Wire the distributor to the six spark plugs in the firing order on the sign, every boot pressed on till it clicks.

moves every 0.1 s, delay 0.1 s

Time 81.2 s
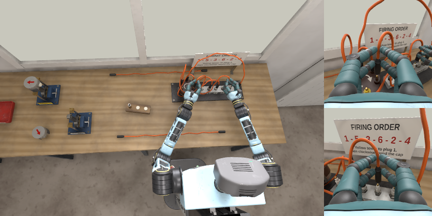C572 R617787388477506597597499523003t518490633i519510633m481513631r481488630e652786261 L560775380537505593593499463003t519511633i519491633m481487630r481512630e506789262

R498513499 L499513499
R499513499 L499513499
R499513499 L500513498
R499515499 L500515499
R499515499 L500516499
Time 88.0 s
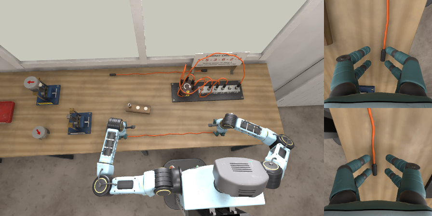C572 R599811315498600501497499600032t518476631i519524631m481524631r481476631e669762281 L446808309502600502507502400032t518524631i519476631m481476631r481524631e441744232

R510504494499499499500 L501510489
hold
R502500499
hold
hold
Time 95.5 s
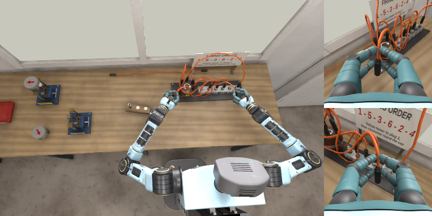C572 R626783369466539585587480544003t518490632i519509632m481512631r481486631e686750259 L527773361547539579582515444003t518511633i519491632m481487630r481513631e464776254

R506507523514513513500 L523503521512491485500
R505506521513513512500 L521503520511491486500
R503506519512512510500 L518503518510492488500
R502505518510510509500 L516502516509493490500
R501505517509508508500 L513502515508495492500
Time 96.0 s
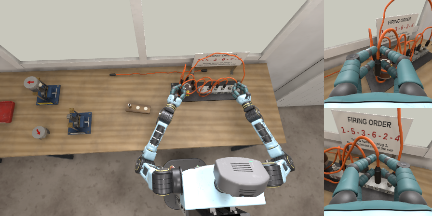C572 R629785380477515596596491525003t518490632i519509632m481512631r481486631e669775256 L537774372542515590590505457003t518511633i519491632m481487630r481513631e484787255

R500504516507507507500 L512503514506496493500
R499504515505505505500 L509502513504497495500
R498502513503503503500 L507502511503498497500
R498501508 L504501507
hold
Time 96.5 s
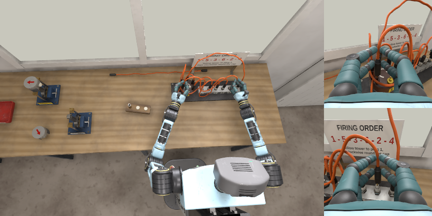C572 R630787388485504599599498516003t518490632i519509632m481512631r481486631e654785259 L541775379537503593593500463003t518511633i519491632m481487630r481513631e495790257

hold
hold
hold
hold
hold
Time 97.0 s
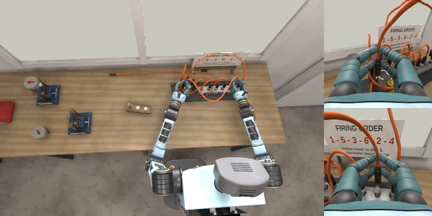C572 R630787389485504599599499515003t518490632i519509632m481512631r481486631e653785259 L542775379537502593593500463003t518511633i519491632m481487630r481513631e496790258

hold
hold
R499498498 L498499499
hold
L498499499
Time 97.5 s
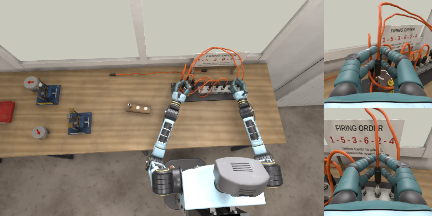C572 R630787389485504599599499515003t518490632i519509632m481512631r481486631e653785259 L542775379537502593593500463003t518511633i519491632m481487630r481513631e496790258

R499499499
hold
hold
R499505499 L499504500
R498510500 L499509500
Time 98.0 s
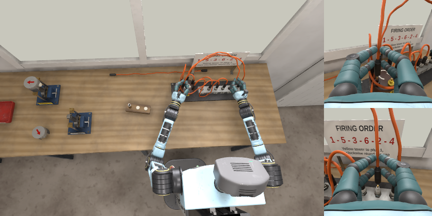C572 R629787389485504599599499515003t518490632i519509632m481512631r481486631e653785259 L542775380537502593593500463003t518511633i519491632m481487630r481513631e496790258

R499513500 L499512500
R499513499 L499513499
R499512499 L499513499
R499513498 L499513499
R499514499 L500515499
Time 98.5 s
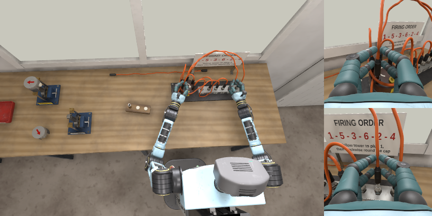C572 R629792389485504599599499515003t518490632i519509633m481512631r481486631e650787259 L541780380537502593593500463003t518511633i519491632m481487630r481513631e495790257

R500516499 L500516499
R499517499 L499518499
R499517500 L499519500
R499518501 L499521501
R500516503 L500522502
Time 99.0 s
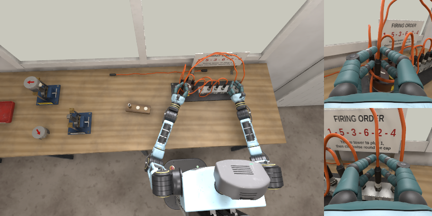C572 R629796388485502599599498515003t518490632i519509632m481513631r481486631e647787259 L541783379537499593593500463003t518511633i519492632m481487630r481513631e495789257

R499516503
hold
R499513503 L501514503
R499510503 L501511503
R499505503 L501506503
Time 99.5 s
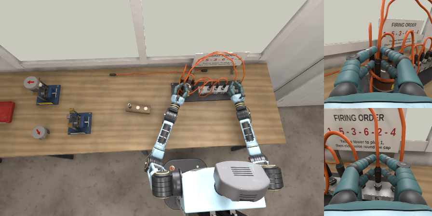C572 R629796388485501599599498515003t518490632i519509632m481513631r481487631e646788260 L541784379537499593593500463003t518511633i519491632m481486631r481512631e495789258

R499501503 L500502502
R499501502 L500502502
hold
R499501501
hold
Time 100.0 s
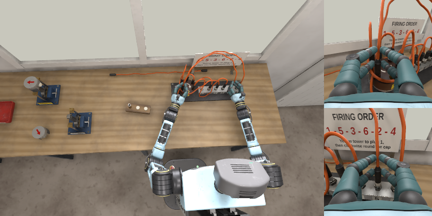C572 R629796389485503599599498515003t518490632i519509632m481513631r481487631e648788259 L541784379537501593593499463003t518511633i519491632m481487630r481513631e495790257

hold
R499499501 L500500501
R499498501t500538471i500451450m500453458r500547458 L500498501t500461470i500549451m500547458r500453457
Rt500529481i500459467m500462472r500539472 Lt500470480i500540467m500539472r500461471
Rt500508494i500485490m500485492r500516492 Lt500490493i500514490m500516492r500484492
Rt500492499i500508498m500505500r500496500 Lt500507498i500491499m500496500r500505500
